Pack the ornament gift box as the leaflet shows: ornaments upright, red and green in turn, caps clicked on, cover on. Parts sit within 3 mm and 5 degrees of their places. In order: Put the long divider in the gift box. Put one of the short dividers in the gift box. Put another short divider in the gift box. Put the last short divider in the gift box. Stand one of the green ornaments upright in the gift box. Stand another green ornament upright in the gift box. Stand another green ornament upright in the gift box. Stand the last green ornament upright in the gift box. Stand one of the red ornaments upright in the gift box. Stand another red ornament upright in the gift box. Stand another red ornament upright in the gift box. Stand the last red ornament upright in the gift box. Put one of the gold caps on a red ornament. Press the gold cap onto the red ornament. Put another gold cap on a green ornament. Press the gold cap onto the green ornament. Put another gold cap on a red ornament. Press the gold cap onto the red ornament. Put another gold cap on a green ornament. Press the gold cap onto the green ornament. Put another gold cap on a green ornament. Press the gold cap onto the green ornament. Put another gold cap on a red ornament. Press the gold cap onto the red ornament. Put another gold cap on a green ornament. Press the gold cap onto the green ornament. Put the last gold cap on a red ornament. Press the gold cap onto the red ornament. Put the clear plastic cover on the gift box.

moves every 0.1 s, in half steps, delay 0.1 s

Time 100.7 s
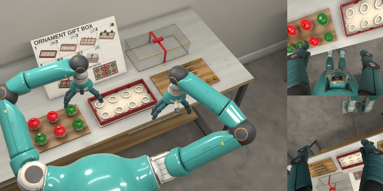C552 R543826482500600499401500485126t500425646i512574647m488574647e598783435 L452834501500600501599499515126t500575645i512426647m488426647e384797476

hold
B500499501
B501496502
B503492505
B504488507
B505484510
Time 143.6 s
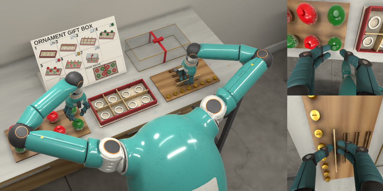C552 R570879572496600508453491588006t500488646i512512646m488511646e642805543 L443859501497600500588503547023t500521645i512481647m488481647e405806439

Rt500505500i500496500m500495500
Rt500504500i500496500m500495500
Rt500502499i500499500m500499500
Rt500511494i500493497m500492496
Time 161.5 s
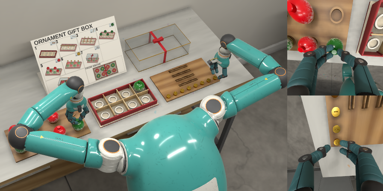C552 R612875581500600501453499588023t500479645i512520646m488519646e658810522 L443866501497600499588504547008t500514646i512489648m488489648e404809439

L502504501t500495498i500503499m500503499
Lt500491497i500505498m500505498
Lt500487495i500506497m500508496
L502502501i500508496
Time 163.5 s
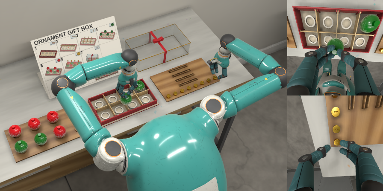C552 R612875582500600501453499588023t500479645i512520646m488519646e658810522 L499856533496600498588504547004t500512646i512491647m488492647e437804496

L518510509
hold
L500502500
hold
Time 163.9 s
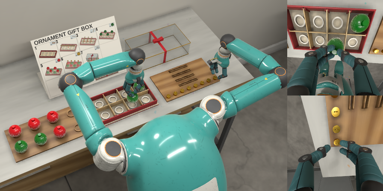C552 R612875581500600501453499588023t500479645i512520646m488519646e658810522 L504859536497600499588504547004t500512646i512491647m488492647e442805500

hold
L502506501497500501500
L504514502496500500500
L504526502497500501500
L500530500e501508503
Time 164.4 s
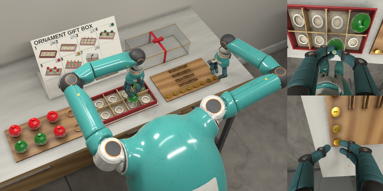C552 R612875581500600501453499588023t500479645i512520646m488519646e658810522 L504861537496600497588505547004t500512646i512491647m488492647e442807501

L500528500
L500520500
L500514500
L500510500t500493497i500506497m500505498
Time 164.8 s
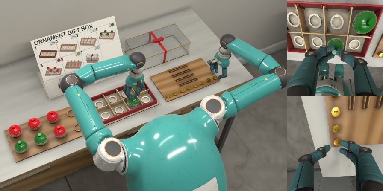C552 R612875581500600501453499588023t500479645i512520646m488519646e658810522 L504866537496600497588505547004t500512646i512491647m488492647e442808501

Lt500498499i500502499m500502499
Lt500501500i500499500m500499500
Lt500502500i500498500m500498500
Lt500503500i500497500m500497500
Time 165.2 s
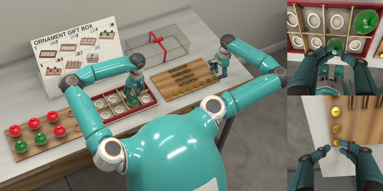C552 R612875581500600501453499588023t500479645i512520646m488519646e658810522 L504867537496600497588505547007t500514646i512490647m488490647e442809501

Lt500504500i500496500m500496500
Lt500507500i500490500m500489500
Lt500505500
Li500494500m500494500
Li500498500
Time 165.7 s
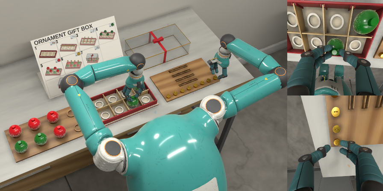C552 R612875581500600501453499588023t500479645i512520646m488519646e658810522 L504867537496600497588505547022t500520646i512481647m488481647e442809501

hold
hold
L500484500
L496468498
L481462490
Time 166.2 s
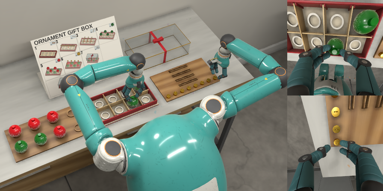C552 R612875582500600501453499588023t500479645i512520646m488519646e658810522 L504865537496600497588505547023t500521646i512480647m488480647e442807501

L458468477
L433476464
L415486455
L408494448
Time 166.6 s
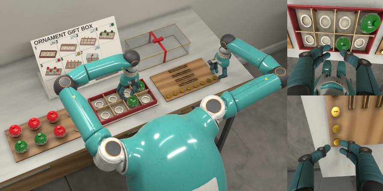C552 R612875582500600501453499588023t500479645i512520646m488519646e658810522 L494859531496600498588505547023t500521646i512480647m488480647e430805491

L406496447e425500419
L408498448500500500500e430496410
L408500448
L408502448
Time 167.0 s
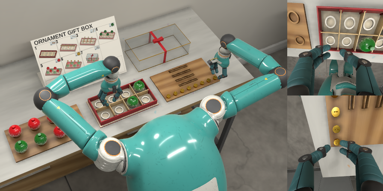C552 R612875582499600501453499588023t500479645i512520646m488519646e658810522 L473858519496600498588504547023t500521646i512480647m488480647e415805472

L408504448
L408502448
L408500448500500500500
L408500448
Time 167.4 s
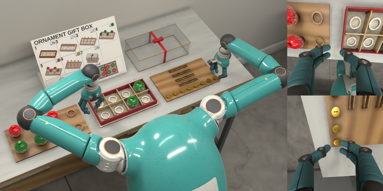C552 R612875581499600501453499588023t500479645i512520646m488519646e658810522 L453858508496600498588504547023t500521646i512480647m488480647e406807450

L408502448
L407502450500500500500
L407502450
L408502448
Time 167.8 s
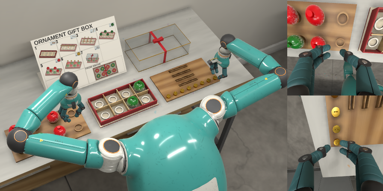C552 R612875581499600501453499588023t500479645i512520646m488519646e658810522 L433859497497600499588503547023t500521646i512480647m488480647e405807427

L409502449500500500500
L409502449
L412502453
L433502464
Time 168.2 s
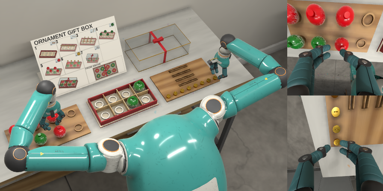C552 R612875581499600501453499588023t500479645i512520646m488519646e658810522 L415859487497600499588503547023t500521646i512480647m488480647e407805414

L456502476
L477500488
hold
hold
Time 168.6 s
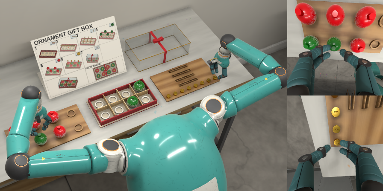C552 R612875581500600501453499588023t500479645i512520646m488519646e658810522 L404859481497600499588503547023t500521646i512480647m488480647e410804407

hold
L501512498
L501524494502500501500
L500528496
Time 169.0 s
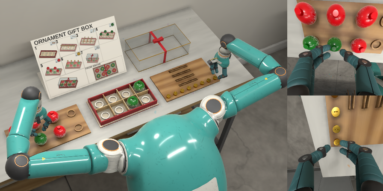C552 R612875582500600501453499588023t500479645i512520646m488519646e658810522 L404862480496600499588504547023t500521646i512480647m488480647e410804406

L501528498t500495500i500505500m500505500
L500522500t500494500
L500514500t500494500i500505500m500506500
L500508500t500494500i500505500m500506500
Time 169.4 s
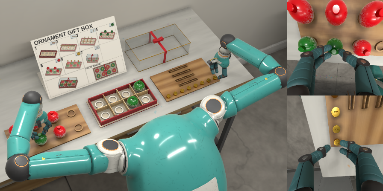C552 R612875582500600501453499588023t500479645i512520646m488519646e658810522 L404867480496600499588504547014t500515646i512485647m488485647e410804406

Lt500494500i500505500m500506500
Lt500494500i500505500m500506500
Lt500499499i500506499m500507499
L502502501i500507499m500508499
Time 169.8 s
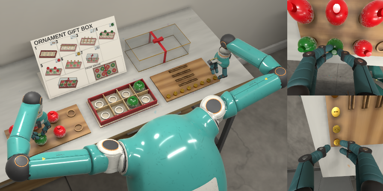C552 R612875581500600501453499588023t500479645i512520646m488519646e658810522 L404867480496600499588504547009t500513647i512487647m488487648e410804406

Li500507499m500509498
Li500507499
Lt500496499i500503499m500504498
Lt500493497i500504498m500506497
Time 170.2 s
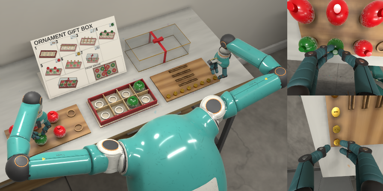C552 R612875581500600501453499588023t500479645i512520646m488519646e658810522 L404866480496600499588504547008t500515647i512490648m488489648e410804406

Lt500489496i500507497m500508497
L504502502t500489495i500509496m500508496
L504486502m500508497
L505464503
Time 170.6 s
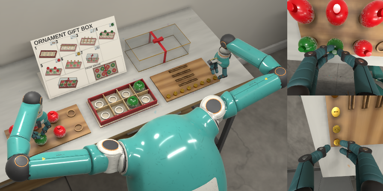C552 R612875581500600501453499588023t500479645i512520646m488519646e658810522 L404866480496600499588504547005t500513646i512490647m488491646e410804406

L510436510
L523420521
L542428536
L558446549
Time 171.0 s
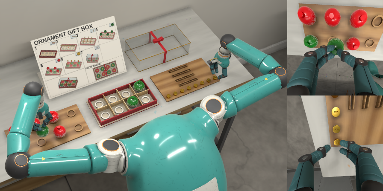C552 R612875581500600501453499588023t500479645i512520646m488519646e658810522 L410851484496600500588503547004t500512645i512490647m488492646e408804411

L570466560e483500579
L579484565e489492589
L582498567e491498593
L581510569e495504597
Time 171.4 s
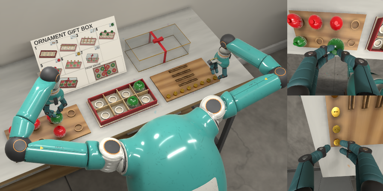C552 R612875581500600501453499588023t500479645i512520646m488519646e658810522 L426846498496600499588504547004t500512645i512490647m488492646e405804430

L581516569e502504598
L581518569e510504600
L582520567500500500500e517502600
L582520567
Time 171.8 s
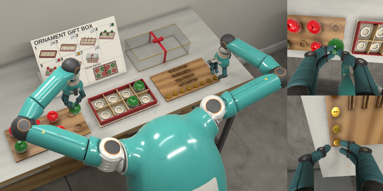C552 R612875581500600501453499588023t500479645i512520646m488519646e658810522 L444850513496600499588504547004t500512645i512490647m488492646e407805452

L581518569
L581518569
L581520569
L581520569
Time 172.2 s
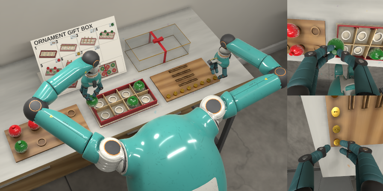C552 R612875582500600501453499588023t500479645i512520646m488519646e658810522 L462854528496600499588504547004t500512645i512490647m488492646e415807473

L580518566
L575518563e559500572
L559514550e549498553
L539508532e532502533
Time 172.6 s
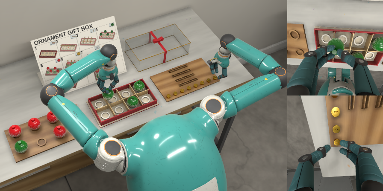C552 R612875582500600501453499588023t500479645i512520646m488519646e658810522 L476857540496600498588504547004t500512645i512490647m488492646e425808487

L519504515
hold
hold
hold
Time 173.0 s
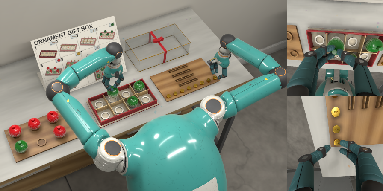C552 R612875581500600501453499588023t500479645i512520646m488519646e658810522 L480858543496600499588504547004t500512645i512490647m488492646e430808491

L501510503497500505500
L504518505492500511500
L504526505
L502530501498500504500
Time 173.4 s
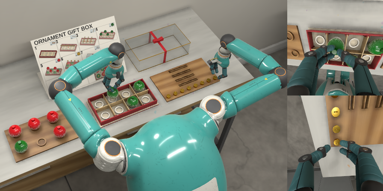C552 R612875582500600501453499588023t500479645i512520646m488519646e658810522 L481862544491600495588510547004t500512645i512490647m488492646e433809494

L498528499
L498520499
L500514500
L500510500t500494498i500505498m500506498
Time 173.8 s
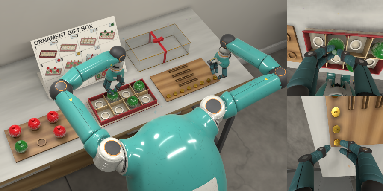C552 R612875581500600501453499588023t500479645i512520646m488519646e658810522 L480866544491599495588510547004t500512645i512490647m488492646e432811495

Lt500498499i500502499m500502499
Lt500501500i500499500m500499500
Lt500502500i500498500m500498500
Lt500503500i500496500m500496500
Lt500504500i500496500m500495500
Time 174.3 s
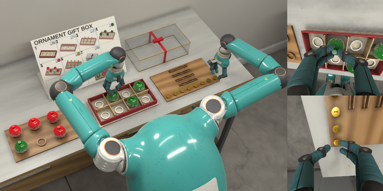C552 R612875581500600501453499588023t500479645i512520646m488519646e658810522 L480867544491599495588510547007t500514646i512489647m488490647e432812495

Lt500507500i500491500m500490500
Lt500504500i500493500m500492500
Lt500503500i500495500m500495500
hold
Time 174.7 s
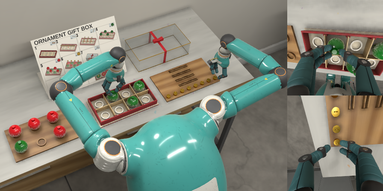C552 R612875581500600501453499588023t500479645i512520646m488519646e658810522 L480867544491599495588510547021t500520646i512481647m488482647e432812495

hold
hold
L500484500
L496466498
L479462484
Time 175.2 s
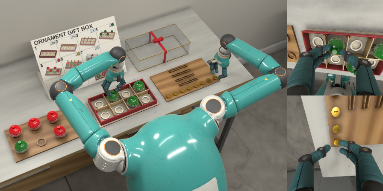C552 R612875582500600501453499588023t500479645i512520646m488519646e658810522 L480865544491599495588510547023t500520646i512480647m488481647e432810494

L457468466
L434476449501500498500
L419486439
L412494432501500498500
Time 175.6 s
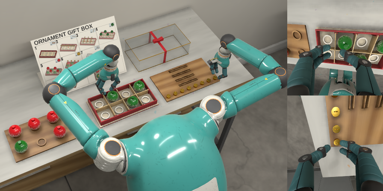C552 R612875582500600501453499588023t500479645i512520646m488519646e658810522 L472859537491600496588509547023t500520646i512480647m488481647e425808487

L412498432e438496403
L413500433499500497500e448496402
L413500433e454498396
L412502432
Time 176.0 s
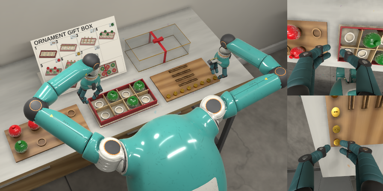C552 R612875581499600501453499588023t500479645i512520646m488519646e658810522 L450858521493600497588507547023t500520646i512480647m488481647e409807460

L412502432501500498500
L413502433
L413502433
L412502432501500498500
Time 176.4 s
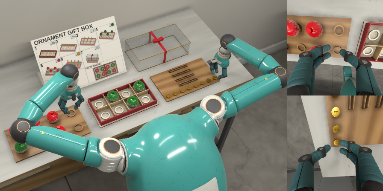C552 R612875581500600501453499588023t500479645i512520646m488519646e658809522 L433858508494600498588506547023t500520646i512480647m488481647e405808442

L412502432
L412500432
L413500433500500500500
L413502433501500498500
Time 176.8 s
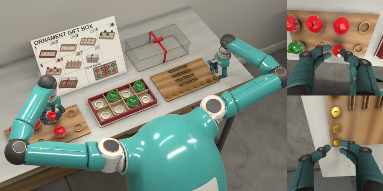C552 R612875581500600501453499588023t500479645i512520646m488519646e658809522 L412859491495600498588505547023t500520646i512480647m488481647e407806416

L412502432
L412502435501500498500
L418502438e520496454
L436502450e514498469
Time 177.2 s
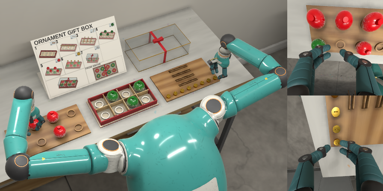C552 R612875581500600501453499588023t500479645i512520646m488519646e658810522 L393859476497600499588503547023t500520646i512480647m488481647e411804403

L456500467e508500481
L477500483
L494500494500500500500
L500500500
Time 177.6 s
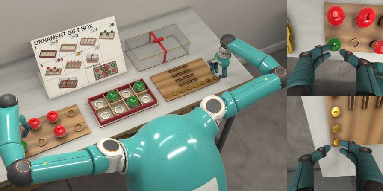C552 R612875581500600501453499588023t500479645i512520646m488519646e658810522 L385859470497600499588503547023t500520646i512480647m488481647e412804401

hold
L502502501
L501512498
L502522496499500502500
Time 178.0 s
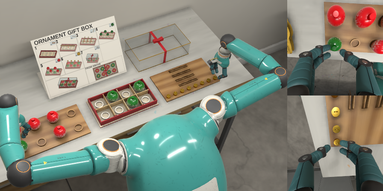C552 R612875581500600501453499588023t500479645i512520646m488519646e658810522 L385860470497600500588503547023t500520646i512480647m488481647e413804401

L502528496
L501528498t500495500i500505500m500504500
L500522500t500494500i500506500m500505500
L500516500m500505500
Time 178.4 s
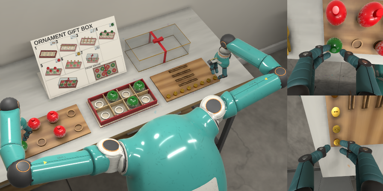C552 R612875581500600501453499588023t500479645i512520646m488519646e658810522 L385865470496600499588504547022t500520646i512481647m488481647e413804400

Lt500494500i500506500m500505500
Lt500494500i500506500m500505500
Li500506500m500505500
Lt500499500i500507499m500506500
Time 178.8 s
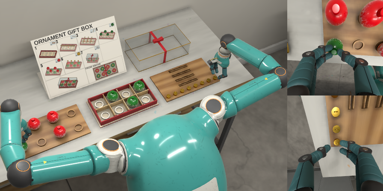C552 R612875581500600501453499588023t500479645i512520646m488519646e658810522 L385867470496600499588504547009t500513646i512486647m488487647e413804400

Lt500500499i500508498m500506499
Li500509498m500507499
Lt500496499i500504499m500503499
Lt500491497i500505498m500504498
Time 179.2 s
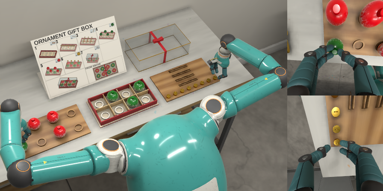C552 R612875581500600501453499588023t500479645i512520646m488519646e658810522 L385866469496600499588504547007t500515646i512490648m488490647e413804400

Lt500488496i500507497m500506497
Lt500488495i500509496m500508496
L502500501i500510496
L502484501t500490496
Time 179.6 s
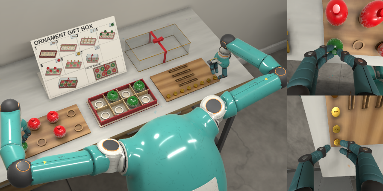C552 R612875581500600501453499588023t500479645i512520646m488519646e658810522 L385866469496600499588504547004t500512646i512490647m488491647e413804400

L504462502
L514434508
L529418518
L552422530
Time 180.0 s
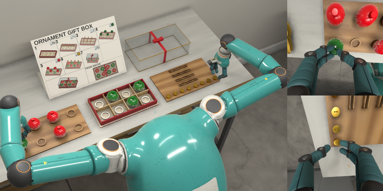C552 R612875581500600501453499588023t500479645i512520646m488519646e658810522 L387856471496600499588504547004t500511646i512490647m488491646e412803401

L571440541
L585462548
L592478552
L596492554
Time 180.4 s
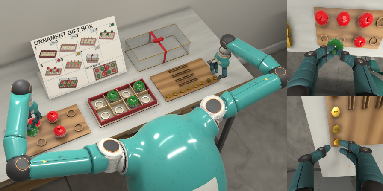C552 R612875581500600501453499588023t500479645i512520646m488519646e658810522 L403845480496600499588504547004t500511646i512490647m488491646e409803409

L597502556
L596510554e484504573
L596512554e489498580
L598510555e493498589
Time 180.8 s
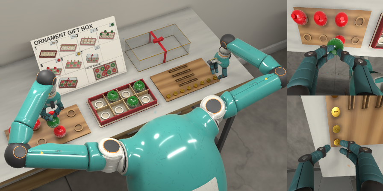C552 R612875581500600501453499588023t500479645i512520646m488519646e658810522 L424845492496600499588504547004t500511646i512490647m488491646e405804425

L596512554e498500597
L596514554500500500500e506498603
L595514555
L596516554
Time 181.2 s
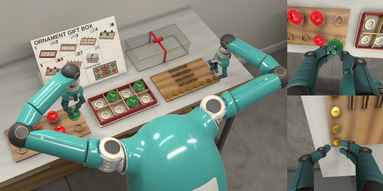C552 R612875581500600501453499588023t500479645i512520646m488519646e658810522 L445848504496600499588504547004t500511646i512490647m488491646e406804448

L596518554
L594526553
L585534548
L562536533
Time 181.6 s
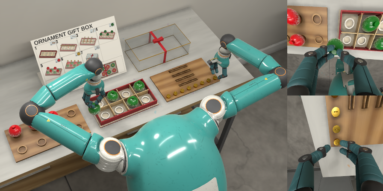C552 R612875582500600501453499588023t500479645i512520646m488519646e658810522 L466853515496600499588504547004t500511646i512490647m488491646e414806470

L535534519e518508535
L514520508
hold
hold
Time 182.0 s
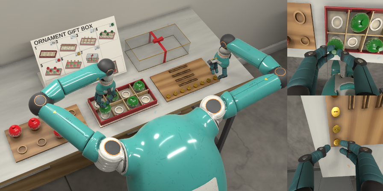C552 R612875581500600501453499588023t500479645i512520646m488519646e658810522 L473858519496600499588504547004t500511646i512490647m488491646e416807475

hold
L499508502499500502500
L501518503497500505500
L501526503
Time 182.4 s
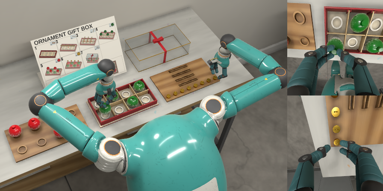C552 R612875581500600501453499588023t500479645i512520646m488519646e658810522 L473860519495600498588506547004t500511646i512490647m488491646e417808476

L501530503
L500528500
L501522498
L500514500
